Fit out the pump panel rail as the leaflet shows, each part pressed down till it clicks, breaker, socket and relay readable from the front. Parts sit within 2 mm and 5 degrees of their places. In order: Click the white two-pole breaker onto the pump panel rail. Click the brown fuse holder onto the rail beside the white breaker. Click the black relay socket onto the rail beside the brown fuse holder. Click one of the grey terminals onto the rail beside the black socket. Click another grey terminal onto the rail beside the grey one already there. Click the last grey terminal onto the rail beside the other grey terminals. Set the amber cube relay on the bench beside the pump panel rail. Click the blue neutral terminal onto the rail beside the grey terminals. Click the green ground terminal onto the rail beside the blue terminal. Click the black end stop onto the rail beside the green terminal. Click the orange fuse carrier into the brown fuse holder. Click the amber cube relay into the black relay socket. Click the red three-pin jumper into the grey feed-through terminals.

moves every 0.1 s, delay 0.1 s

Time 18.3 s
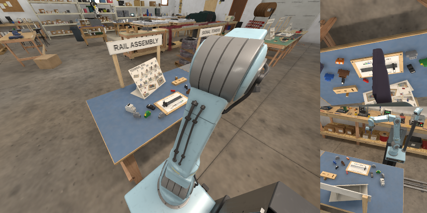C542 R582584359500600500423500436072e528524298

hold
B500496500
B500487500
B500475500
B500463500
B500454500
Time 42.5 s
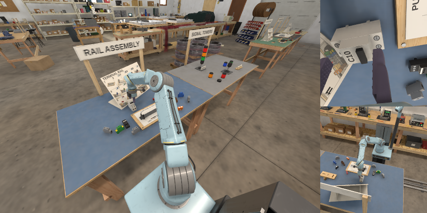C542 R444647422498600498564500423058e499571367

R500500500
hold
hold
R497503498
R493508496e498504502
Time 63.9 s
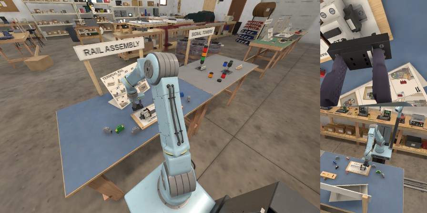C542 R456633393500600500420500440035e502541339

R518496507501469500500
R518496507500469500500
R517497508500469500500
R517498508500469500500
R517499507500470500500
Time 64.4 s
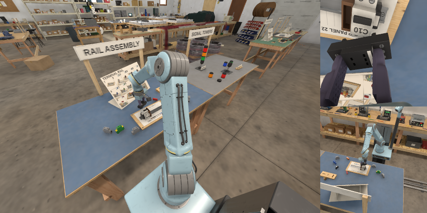C542 R466631397500600501468501405035e510541341

R518500507500470500500e518503506
R517502507500470500500e519504507
R518504507500469500500
R517508507500469500500
R517512507500470500500
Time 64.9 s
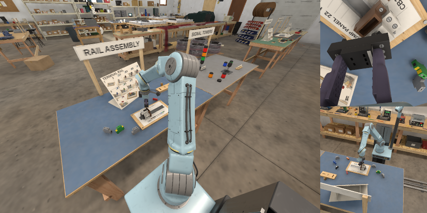C542 R476633401500600501526501403035e520543344

R517520507500471500500
R515528506500473500500
R511535504500481500500
R506537502500490500500
R502529500501496500500
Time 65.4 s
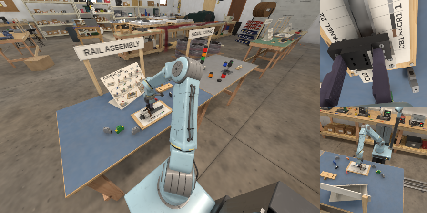C542 R483649404501600500562500422035e525551353

R500518500501499500500
R500508500
hold
hold
hold
R499502498
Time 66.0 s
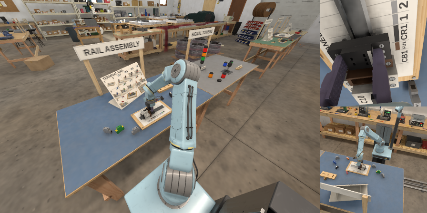C542 R483654404501600501563500423035e525553355

R498504497501499501500
R498506498
R500506499500500500500
R500507500
R500508500
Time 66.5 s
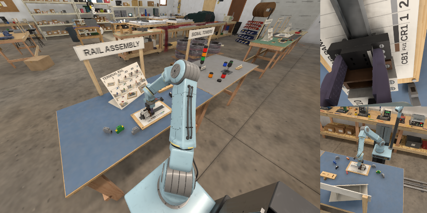C542 R482656403500600502564501423035e524553356

R500509500
R500510500
R500510500
R500506500
R500502500
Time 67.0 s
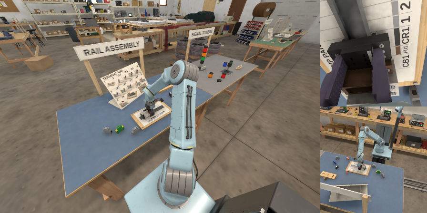C542 R482658403500600502564502423035e524554357

R500499500
R500498500
hold
hold
R500500500500500500500
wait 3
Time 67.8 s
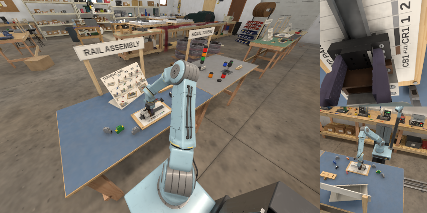C542 R482658403500600502564501423035e524554356

R500500500500500500514
R500500500500500500509
hold
R500500500
R500499500
R501496499
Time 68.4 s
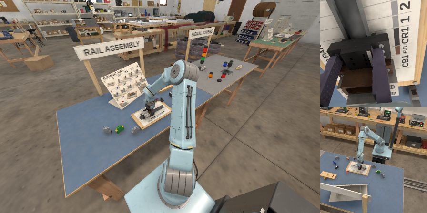C542 R482658403500600501564501423044e524554356

R501492499
R500488499
R499482499500501500500
R498472496500504500500
R495466490500509500504
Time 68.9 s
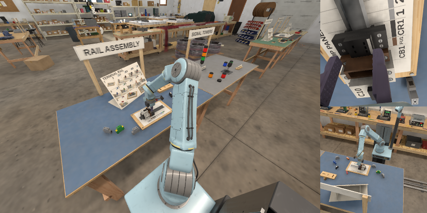C542 R482649402500600502561501421044e525549351

R488471480500518500500
R483480472499525500500
R481491469499529500500
R480498468499530500500
R480501467499531500500
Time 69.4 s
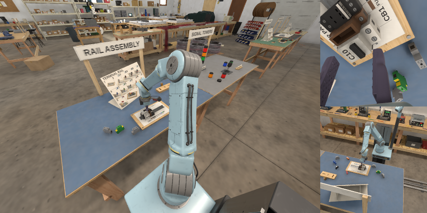C542 R473639387500600501520501402048e517539338

R480501467500531500500
R480502467500531500500
R480502467499530500500
R480501467499531500500
R481502467499531500500
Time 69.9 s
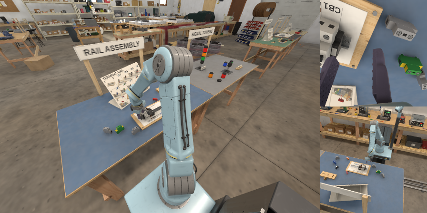C542 R463640370500600500467500406048e508534330

R481504468500529500500e486496487
R483509472500526500500
R487518479499520500500
R492524486499513500500
R497521494500506500500
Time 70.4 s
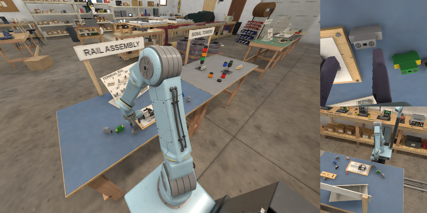C542 R454648355500600500426500432048e498534326

R499513498500502500500
R500506500
hold
hold
R498502503
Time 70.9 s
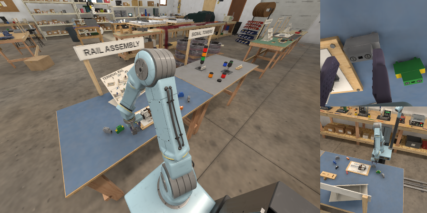C542 R454651355500600500425500434048e496535328

R496506506
R496512508
R497516508500499500500
R498515506
R500511502
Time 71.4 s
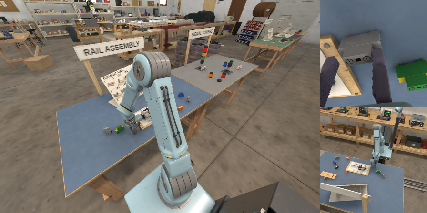C542 R452658358500600499426500433048e492540334

R501505500
hold
hold
R500500500500500500460
R500500500500500500460
R500500500500500500460
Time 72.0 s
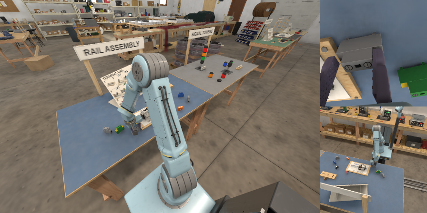C542 R453659359500600500426500433047e491540334

R500500500500500500464
hold
hold
R500494500
R500486500
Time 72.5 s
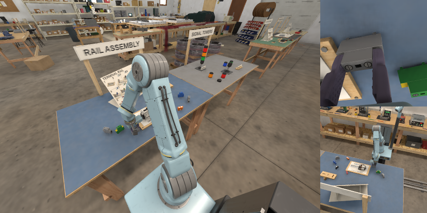C542 R453659359500600500426500433036e492540334

R501474501500499500500
R503463504500497500500
R507456510500491500500
R512456517500484500500
R517463526500477500500
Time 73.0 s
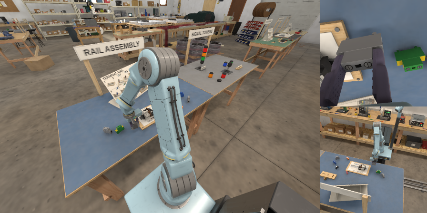C542 R455640362500600500433500426036e503532324

R521474530500473500500
R523485533500471500500
R524492533500470500500
R525498534500469500500
R525500534500470500500
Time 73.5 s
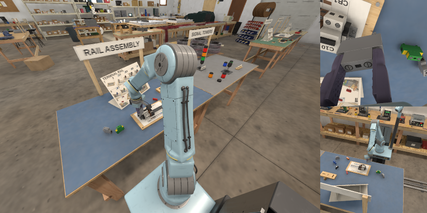C542 R467629379500600500480500402036e513533329

R524501534500470500500
R523502533501470500500e521513521
R524504533501469501500e522515522
R524508533500470501500
R521518530500473500500
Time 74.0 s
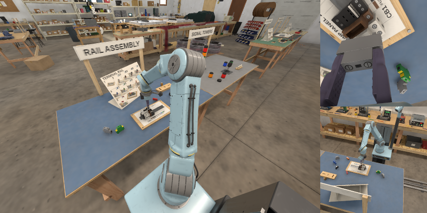C542 R480631397500600500537500407036e523541341

R518529526500477500500
R512535517501485500500
R506536508501492500500
R501527502
R501518500500499500500
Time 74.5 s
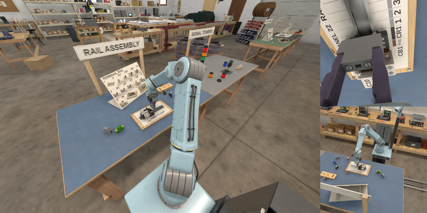C542 R487648407500600500564500423036e527551353

R501508500
R500502500
hold
hold
R498501498
R497503497500501499500
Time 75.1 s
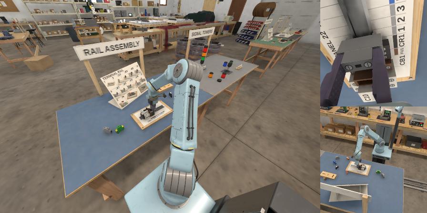C542 R487651407500600500564500423036e527552354

R498505498
R499507499
R500507500
R500507500
R500506500
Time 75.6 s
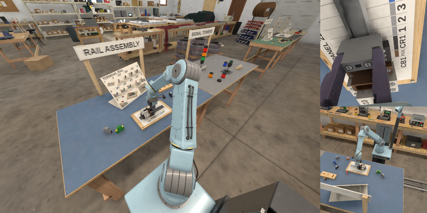C542 R487654407501600500563499422036e526553355

R500507500
hold
R500506500
R500502500
R500499500
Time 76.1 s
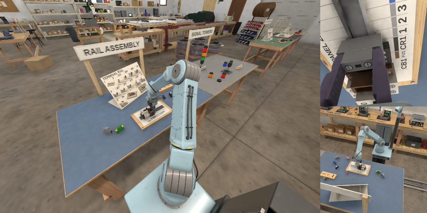C542 R487654407501600501563500423036e526553356

R500498500
hold
hold
R500500500500500500500
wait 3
R500500500500500500514
R500500500500500500509
hold
hold
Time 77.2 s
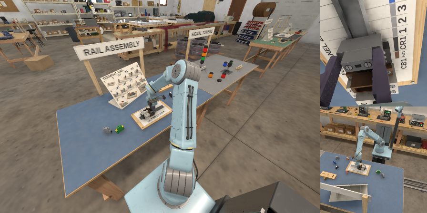C542 R487654407501600500563500422045e526553355

R500499500
R501495499
R501491499
R500489499
R499484499
R497474498500499499500
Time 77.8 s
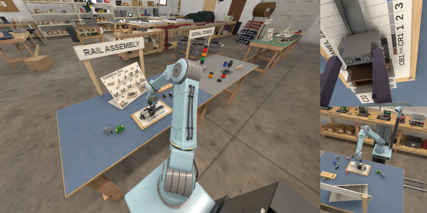C542 R487650406501600500563500422045e526550352

R489468494500497500504
R473472486500493500500
R461483479499490500500
R452497474499487500500
R450506472500487500500
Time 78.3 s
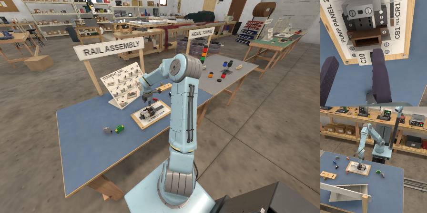C542 R474637399501600500572499431049e519545347

R449509471500487500500
R449509471500486500500
R450510471499486501500e474509507
R450509472499487501500e473510507
R449509472500487500500e468511505
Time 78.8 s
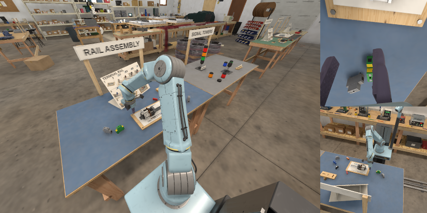C542 R445642383501600500588499452049e503548349

R448509471500487500500
R450509472500487501500
R454508475500488501500
R462507479500490501500
R473508484500493500500
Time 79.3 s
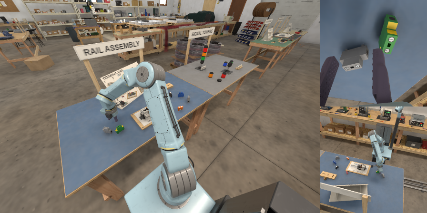C542 R419647368500600500597500474049e485555350

R486510492500496500500
R494510497
hold
hold
hold
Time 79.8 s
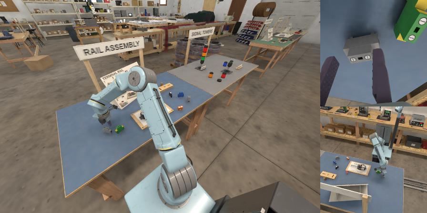C542 R413651364500600500598500479049e481557350

hold
R499503498
R498506495
R496513493500499500500
R495517493
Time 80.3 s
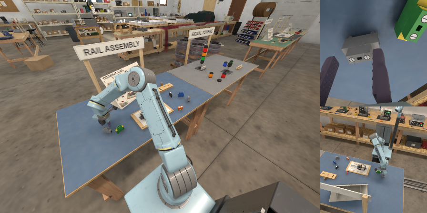C542 R412654362500600500598500480049e479558350

R496516496
R497510498
R499505500
hold
hold
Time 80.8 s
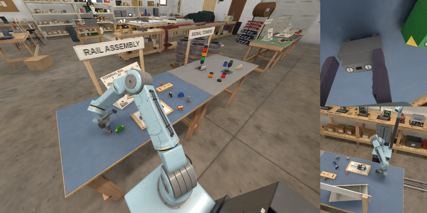C542 R411659361500600500598500480049e477561351

R500500500500500500460
R500500500500500500460
R500500500500500500460
R500500500500500500461
hold
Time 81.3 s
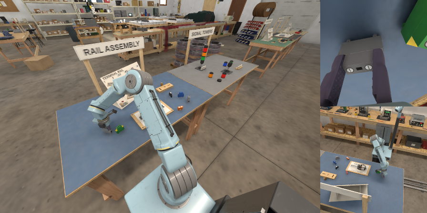C542 R411659361500600500598500480036e477561351

hold
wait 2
R501494500
R501486500
R502474501
R506465504500501500500e516483493
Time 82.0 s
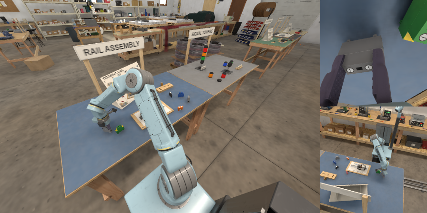C542 R411653361500600500598500480036e479558349

R518461511500504500500e525480493
R531464519500508500500
R541474525500511500500
R548484529500512500500
R551489531499512500500
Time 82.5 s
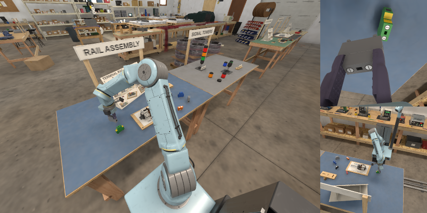C542 R429636373500600500594500465036e496547346

R551490531500512500500
R551490531500512499500
R551490531500513499500
R551490531500513500500e530496497
R551489531500512500500
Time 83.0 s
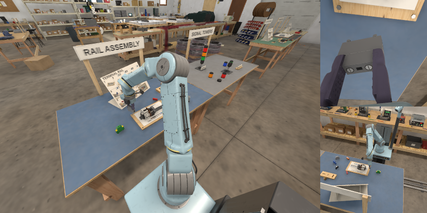C542 R458631390500600500583500444036e514542344

R551490531500512500500
R551493531500512499500
R547501528500512499500
R543511526500511500500
R534525521500508500500
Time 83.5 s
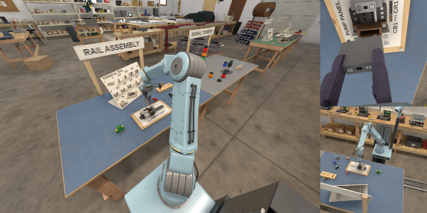C542 R484630406500600500568500427036e525544345

R524535515501505500500
R512539508501503500500
R505536502
R501528500e503512513
R500517500500500500500
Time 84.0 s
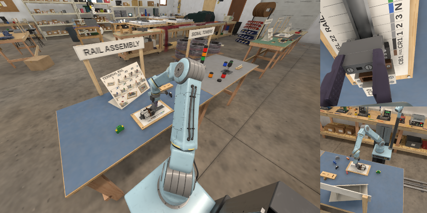C542 R491649410500600500564500423036e529552354

R500508500
hold
hold
hold
R499501498
R498504497
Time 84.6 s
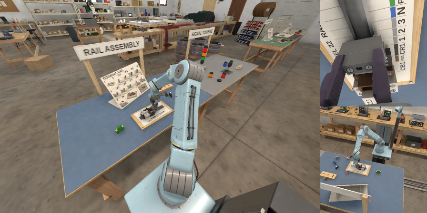C542 R491651410500600500564500423036e529553355

R498506498
R499507499
R500506500
R501506500
R500506500
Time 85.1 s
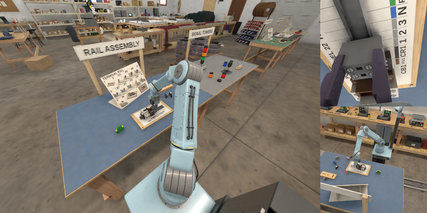C542 R491654410500600500564500423036e528554356

R500507500
hold
hold
R500502500
R500498500
R500497500
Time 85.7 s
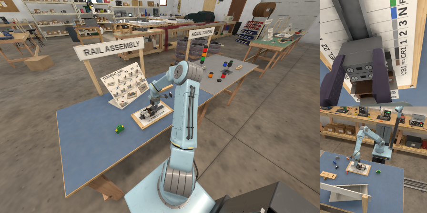C542 R491654410500600500564500423036e528554356

hold
hold
R500500500
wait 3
R500500500500500500515
R500500500500500500509
hold
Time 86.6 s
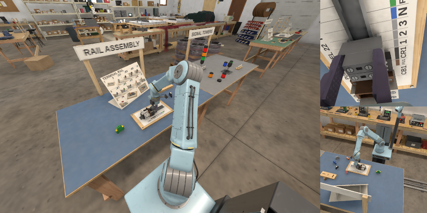C542 R491654410500600500564500423045e528554356

hold
R500498500
R501495499
R501492499
R501492499
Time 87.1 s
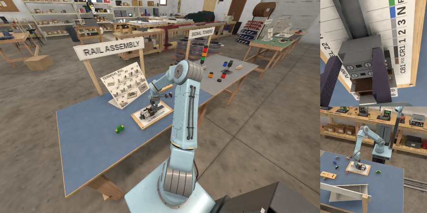C542 R491652409500600500564500423045e528553355

R500491500
R500487500
R500484500
R500488500
R500493500
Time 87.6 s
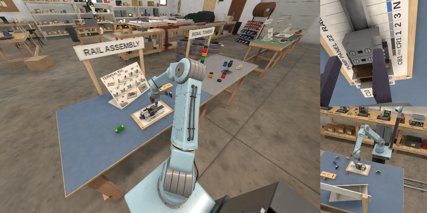C542 R491646409500600500564500423045e528550352

R500497500
hold
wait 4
B500500499
B500500492
B500500479
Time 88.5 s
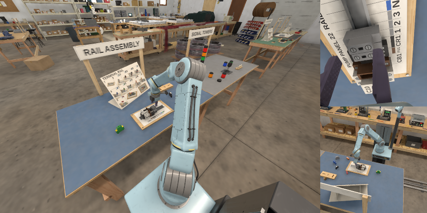C542 R491645409500600500564500423045e529550352

B500500464
B500500451
B500500441
B500500434
B500500430
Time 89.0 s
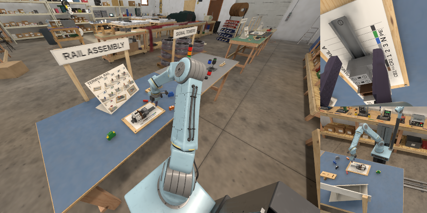C542 R491645409500600500564500423045e531550352

B500500429
B500500429
B500500433
B500500440
B500500450
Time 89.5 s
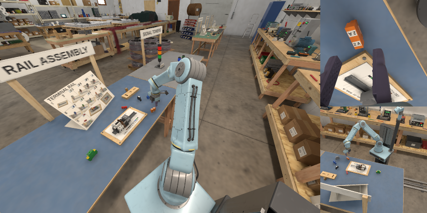C542 R491645409500600500564500423045e528550352

B500500463
R500499500500500499500 B500500476
B500500489
hold
hold
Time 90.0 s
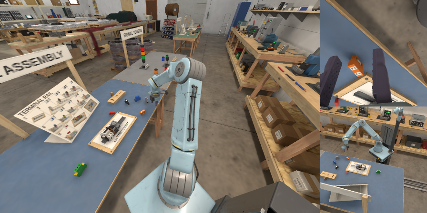C542 R491645409501600500564500423045e528550352

hold
hold
R497500506500501500504
R493501513500503500500
R488503524500505500500
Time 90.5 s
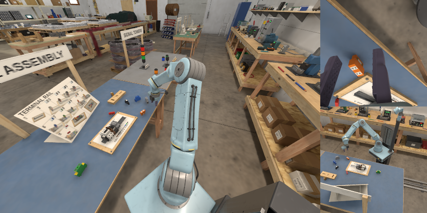C542 R490645411501600500563500422047e527551353

R483504534500507500500
R477504543500509500500
R475505548500511501500
R476505547500510501500
R480505542500509500500
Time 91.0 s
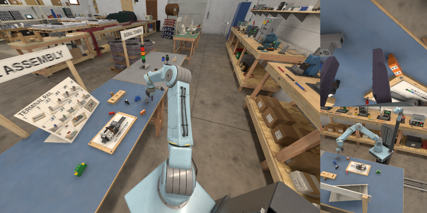C542 R479647433500600500549500413049e514568368

R486507527501506500500
R493511513501503500500
R499508505
R500503501
hold
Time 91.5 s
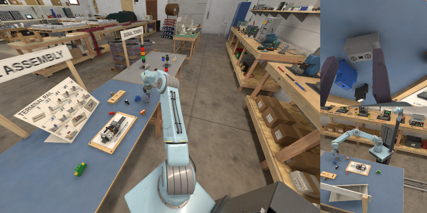C542 R474651443500600500542500409049e509577372

hold
R497503500
R494506499
R492513498
R492517499
